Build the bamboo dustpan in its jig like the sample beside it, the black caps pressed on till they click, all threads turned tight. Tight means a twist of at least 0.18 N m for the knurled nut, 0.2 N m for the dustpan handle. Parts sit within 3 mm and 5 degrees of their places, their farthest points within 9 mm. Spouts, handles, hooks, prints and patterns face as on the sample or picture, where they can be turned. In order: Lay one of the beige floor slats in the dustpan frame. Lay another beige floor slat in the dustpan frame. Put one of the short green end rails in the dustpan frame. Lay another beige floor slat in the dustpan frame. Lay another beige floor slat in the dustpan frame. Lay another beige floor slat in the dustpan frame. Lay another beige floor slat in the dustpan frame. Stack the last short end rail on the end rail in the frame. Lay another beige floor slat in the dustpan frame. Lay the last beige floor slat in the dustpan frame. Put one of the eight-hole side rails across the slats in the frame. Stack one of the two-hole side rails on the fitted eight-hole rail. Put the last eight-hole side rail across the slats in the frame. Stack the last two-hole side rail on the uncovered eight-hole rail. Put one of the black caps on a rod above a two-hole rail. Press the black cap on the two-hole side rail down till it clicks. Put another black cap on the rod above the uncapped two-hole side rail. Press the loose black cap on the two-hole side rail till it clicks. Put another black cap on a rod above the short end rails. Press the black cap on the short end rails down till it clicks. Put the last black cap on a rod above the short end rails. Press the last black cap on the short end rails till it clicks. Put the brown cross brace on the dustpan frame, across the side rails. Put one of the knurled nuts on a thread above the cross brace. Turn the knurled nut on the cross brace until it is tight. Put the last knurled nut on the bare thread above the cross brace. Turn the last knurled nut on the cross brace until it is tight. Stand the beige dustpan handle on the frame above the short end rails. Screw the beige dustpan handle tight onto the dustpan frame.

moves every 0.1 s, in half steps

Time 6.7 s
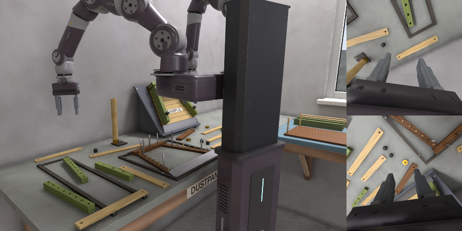C512 R521556543500600499403500477044e536429533 L389560495501600500401501487058e434449479

R561584539502532502500 L473546489500540502500
R554574534502528502500 L474546491500540502500
R542560528500522502500 L472546491500540502500
R529540521500516500500e498540543 L471546489500540502500
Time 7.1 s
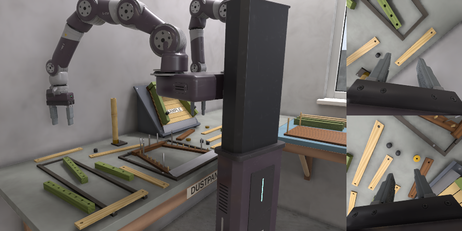C512 R531571550500600499400500495044e534443548 L383570493501600500401501516058e428459479

R518524511502510500500e498526529 L471546489500540502500
R509510504 L472546491500540502500
L474546491500540502500
R502498500500500500500 L473544489500538502500
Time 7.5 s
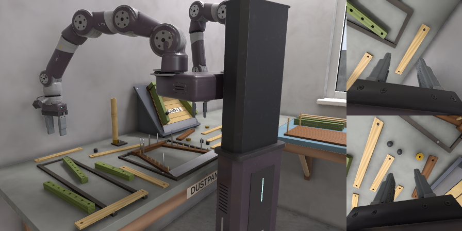C512 R533573551500600500400500498044e533446551 L377580491501600500410501544058e424470478

L474542491500536502500
L476536493500532502500
L483530495500528502500
L489520496500520502500
